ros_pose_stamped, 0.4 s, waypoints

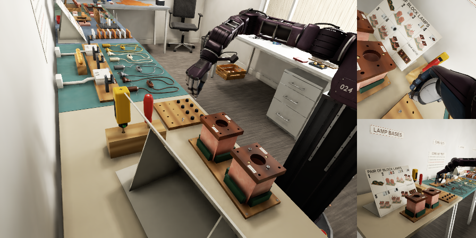R 479 -355 168, 0 -1 -100, 99 16 0, 1, tips 12 32 105, 20 47 106, 6 44 106, -8 34 52, -17 34 47. Base. Camera 957 131 519, -53 -63 -57, -80 59 10
pose: {position: {x: 0.4792, y: -0.3553, z: 0.1675}, orientation: {x: 0.648, y: 0.762, z: -0.001, w: 0.003}}
gripper: {position: 0.0011}
thumb: {thumb_x: 0.0124, thumb_y: 0.0321, thumb_z: 0.1047}
index: {index_x: 0.0203, index_y: 0.0474, index_z: 0.1060}
middle: {middle_x: 0.0055, middle_y: 0.0442, middle_z: 0.1055}
ring: {ring_x: -0.0080, ring_y: 0.0340, ring_z: 0.0519}
little: {little_x: -0.0175, little_y: 0.0336, little_z: 0.0469}
base: {forward: 0.0000, left: 0.0000, turn_left: 0.000}

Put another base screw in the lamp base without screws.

pose: {position: {x: 0.4853, y: -0.2125, z: 0.1789}, orientation: {x: 0.647, y: 0.763, z: -0.001, w: 0.001}}
gripper: {position: 0.0000}
thumb: {thumb_x: 0.0130, thumb_y: 0.0363, thumb_z: 0.1033}
index: {index_x: 0.0195, index_y: 0.0443, index_z: 0.1050}
middle: {middle_x: 0.0055, middle_y: 0.0433, middle_z: 0.1051}
ring: {ring_x: -0.0080, ring_y: 0.0340, ring_z: 0.0523}
little: {little_x: -0.0176, little_y: 0.0332, little_z: 0.0474}
base: {forward: 0.0001, left: -0.0001, turn_left: 0.000}
